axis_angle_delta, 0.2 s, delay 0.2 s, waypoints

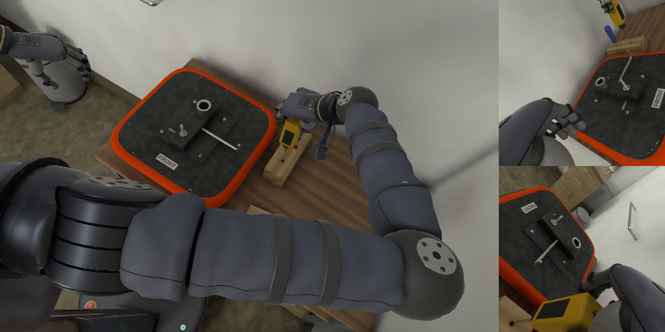R 460 -429 272, 25 -9 -97, 34 94 0, 36, tips 15 22 124, 24 73 126, 6 73 125, -10 42 57, -22 42 51. L 440 131 300, 6 -9 -99, -54 84 -10, 61, tips 15 -9 125, 21 -85 126, 4 -85 125, -12 -86 122, -27 -88 109. Base. Camera 22 -361 902, 43 3 -90, 19 -98 6

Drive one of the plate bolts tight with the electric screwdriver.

right position: 1.5 2.9 2.0; rotation: 0.21 0.22 -0.95 0.4; gripper: 2.1; thumb: 0.3 3.0 -0.9; index: -0.2 -1.6 -0.4; middle: -0.1 -1.4 -0.5; ring: 0.0 0.0 0.0; little: 0.1 -0.1 0.0
left position: 0.1 0.0 0.0; rotation: 0.02 0.50 0.87 0.8; thumb: 0.0 0.0 0.0; index: 0.0 -0.1 0.0; middle: 0.0 0.0 0.0; ring: 0.0 0.0 0.0; little: 0.0 -0.1 0.0
base: 0.0 0.0 0.0
